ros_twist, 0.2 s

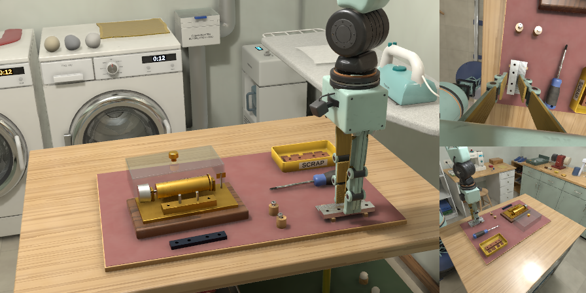R 312 -409 56, 0 0 -100, 3 -100 0, 34. Camera 755 580 652, -17 -90 -41, -98 20 -3

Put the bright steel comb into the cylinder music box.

twist: {linear: {x: 0.001, y: -0.001, z: -0.037}, angular: {x: 0.00, y: 0.00, z: 0.00}}
gripper: {position: 0.034}
